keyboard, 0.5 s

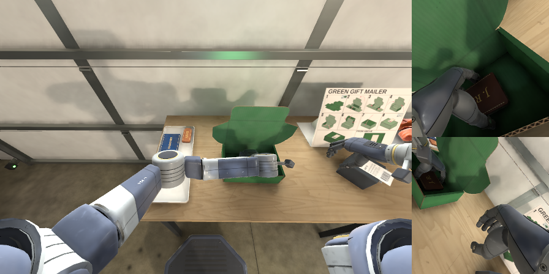R 490 461 288, -1 99 14, -47 -13 87, 33, tips 15 23 124, 21 71 125, 4 71 125, -13 71 122, -27 74 110. L 205 604 344, 0 100 0, -1 0 -100, 93, tips 15 7 124, 24 -100 126, 6 -102 125, -10 -41 65, -22 -40 59. Base. Head 0 49. Camera 1402, 0 75 66, 100 0 0

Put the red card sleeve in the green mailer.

L> a4 r67 s4 x1 ring 0 1 1 little 0 1 1
